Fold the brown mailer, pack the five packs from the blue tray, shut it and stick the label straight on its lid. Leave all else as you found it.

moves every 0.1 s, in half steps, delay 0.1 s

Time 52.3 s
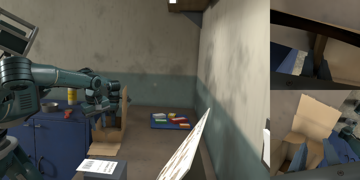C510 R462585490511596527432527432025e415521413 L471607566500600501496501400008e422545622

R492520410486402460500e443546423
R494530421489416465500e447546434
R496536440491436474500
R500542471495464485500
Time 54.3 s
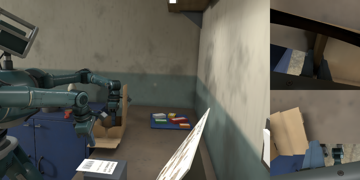C510 R461596474519594530497531405000e405532399 L472607567500599486496486401008e418548627

R509522555 L500512502489500502500
R510486561
R508442551502500500500e520464531 L500512500500500500500
R503438552508500500500 L498512498508500500500
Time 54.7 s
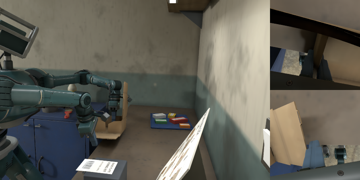C510 R462595483518594529496530405000e412529405 L472607567500598480496480402008e416549629

R505468556512498502515 L499512494516500501500
R511502553513498505500 L497512493524500501500
R516518548515498505500 L497512493527500499500
R513516533 L499512496518500500500
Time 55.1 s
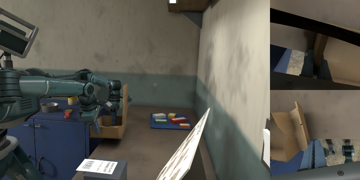C510 R463590493516592536496537407012e416529410 L472607567500600495497495400008e421546623

R507506514
L498512498
hold
hold
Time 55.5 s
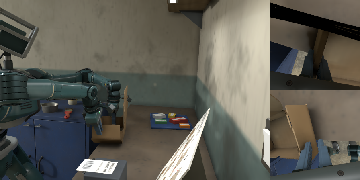C510 R464591496515591539497540409015e417529411 L472607566500600501497501400008e422546622

hold
R518500520498498502507
R531496537493494503519
R531494545487494503500
R520494541483498505500
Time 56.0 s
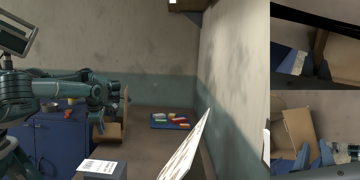C510 R467590501512592537499538407032e423528419 L472607566500600501498501400008e422546622

R511496527487500503500
hold
hold
hold
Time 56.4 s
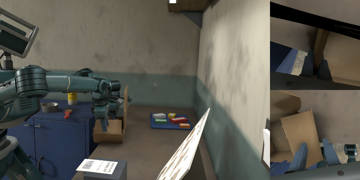C510 R469589506511595531499531405034e426526424 L472607566500600501498501400008e422546622

R504502503498500500512
R511500515489498504500e513484537
R517498526478498508519
R514498530471498510500
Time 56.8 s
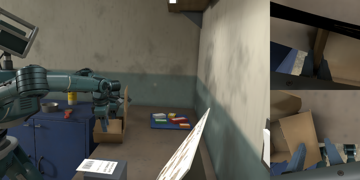C510 R470589508509596526499526403050e428524431 L472607566500600501498501400008e422546622

R507504526471498510500
R502518527476498509500
R502534529480500506500
R501546523483500505500
